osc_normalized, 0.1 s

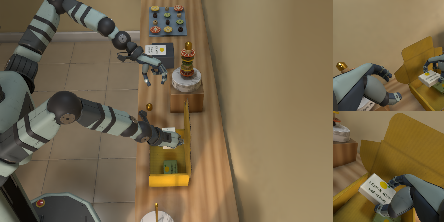R 606 4 121, 0 37 -93, 100 -3 -1, 46, tips 13 10 105, 20 69 105, 5 70 105, -9 36 47. L 565 192 254, 15 -50 -85, -98 2 -19, 40, tips 13 -13 104, 20 -65 105, 5 -65 105, -8 -34 56. Base. Camera 542 -844 1219, 4 68 -74, 100 -6 0

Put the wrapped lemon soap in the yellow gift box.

[0.003, 0.014, -0.032, -0.016, 0.006, 0.000, 0.22, 0.000, 0.000, 0.000, 0.000, 0.000, 0.000, 0.000, 0.000, 0.000, 0.000, 0.000, 0.000, 0.000, 0.000, 0.000, 0.000, 0.000, 0.000, 0.01, 0.000, 0.000, 0.000, 0.000, 0.000, 0.000, 0.000, 0.000, 0.000, 0.000, 0.000, 0.000, 0.000, 0.000, 0.000]
